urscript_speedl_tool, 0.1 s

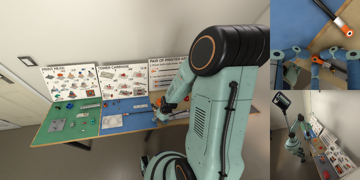R 191 688 275, 0 100 0, 96 0 29, 25, tips 0 -21 133, 17 10 133, -17 10 132. Base. Head -8 50. Camera 696, 0 77 64, 100 0 0

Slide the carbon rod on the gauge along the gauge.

speedl(in_tool([-0.006, 0.019, -0.080, 0.00, 0.00, -0.17]), a=5)
rq_move(211)
set_thumb([0.000, 0.000, 0.000])
set_index([0.000, 0.000, 0.000])
set_middle([0.000, 0.000, 0.000])
set_base([0.000, 0.000, 0.00])
set_head([0.00, 0.00])
